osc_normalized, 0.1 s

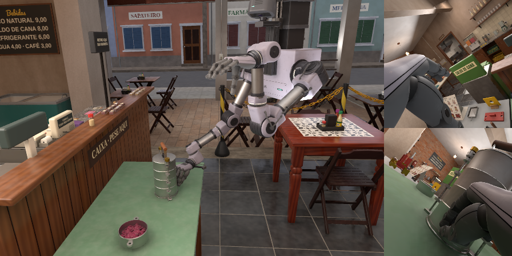R 578 -156 812, 58 34 -74, 63 38 67, 0, tips 15 39 124, 21 50 125, 5 45 122, -12 41 60, -27 39 55. L 564 291 1437, 56 5 -82, -82 -2 -57, 96, tips 15 12 123, 26 -105 124, 5 -106 125, -16 -106 122, -40 -102 103. Base. Camera 1069 1145 1601, -39 -87 -31, -91 42 -3

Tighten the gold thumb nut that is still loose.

[0.006, 0.000, -0.001, 0.000, 0.000, 0.000, 1.00, 0.000, 0.000, 0.000, 0.000, 0.000, 0.000, 0.000, 0.000, 0.000, 0.000, 0.000, 0.000, 0.000, 0.000, 0.000, 0.000, 0.000, 0.000, 0.000, 0.000, 0.000, -1.00, 0.000, 0.000, 0.000, 0.000, 0.000, 0.000, 0.000, 0.000, 0.000, 0.000, 0.000, 0.000, 0.000, 0.000, 0.000, 0.000, 0.000, 0.000]
